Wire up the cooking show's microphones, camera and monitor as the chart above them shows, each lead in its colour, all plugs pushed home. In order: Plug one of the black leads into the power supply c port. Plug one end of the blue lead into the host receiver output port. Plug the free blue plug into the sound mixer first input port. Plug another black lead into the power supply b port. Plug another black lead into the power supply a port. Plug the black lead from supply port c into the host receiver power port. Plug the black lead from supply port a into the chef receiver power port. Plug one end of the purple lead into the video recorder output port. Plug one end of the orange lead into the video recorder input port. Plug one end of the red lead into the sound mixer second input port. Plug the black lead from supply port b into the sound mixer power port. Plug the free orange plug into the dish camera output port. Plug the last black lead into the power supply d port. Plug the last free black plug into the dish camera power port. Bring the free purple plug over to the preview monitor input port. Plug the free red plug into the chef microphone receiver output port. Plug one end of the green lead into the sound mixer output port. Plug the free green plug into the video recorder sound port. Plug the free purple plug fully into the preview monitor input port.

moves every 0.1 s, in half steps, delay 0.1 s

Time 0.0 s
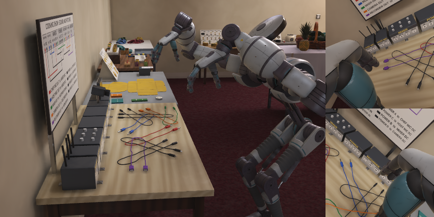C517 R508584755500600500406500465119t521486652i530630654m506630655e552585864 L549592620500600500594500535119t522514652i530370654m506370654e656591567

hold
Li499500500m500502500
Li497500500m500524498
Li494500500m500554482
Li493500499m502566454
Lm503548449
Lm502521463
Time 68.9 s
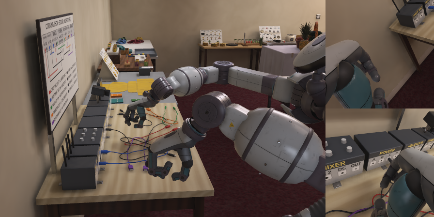C517 R466649643478595477427499568013t524535633i526582635m509554593e585595710 L507618458500600500596500471005t524461633i526423635m509446593e628604404

R531500559497460500500
R531502559497460500500
R528506559497460500500
R529512560497460500500
R529524560496460501500
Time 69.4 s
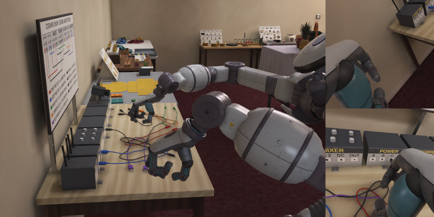C517 R475650657488595470407500538013t524535633i526582635m509554593e603598723 L507618458500600500596500471005t524461633i526423635m509446593e628604404

R528534559496460501500
R527542554497464500500
R522542548497468500500
R516536535497476500500
R510526525499484498500
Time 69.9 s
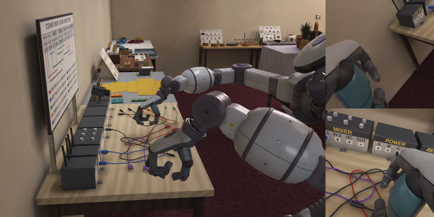C517 R482658670498594466400500507013t524535633i526582635m509554593e615602730 L507618458500600500596500471005t524461633i526423635m509446593e628604404

R505512511500492500500
hold
hold
hold
R500520500499496498500t500503500i500497500
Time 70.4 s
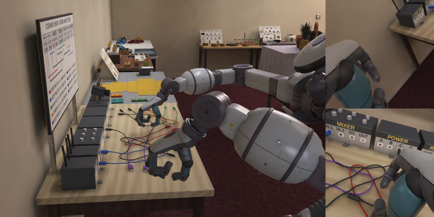C517 R483661672499594466400500502013t524535633i526582635m509554593e617603730 L507618458500600500596500471005t524461633i526423635m509446593e628604404

R500538497499494498500t500502500i500498500e496502498
R499552496500492500500t501508497i501493497m500500497e489504495
R498548494498492501500t500501500i500498500m499500500
R499546496500494500500t500502499i500497499
R499540498500496500500t500507497i501492497m500500498
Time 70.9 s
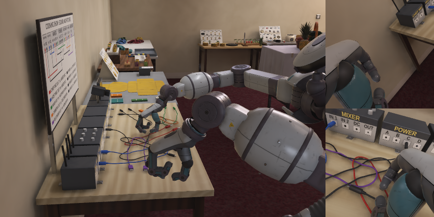C517 R483671672502594465400500496005t525540632i527577634m508554591e615604730 L507618458500600500596500471005t524461633i526423635m509446593e628604404

R500532500t500499501i500501501m500500501
R501524502t500502500i500498500m501500500
R501514502t499496503i499505503m500500502
hold
Rt499497502i499504502
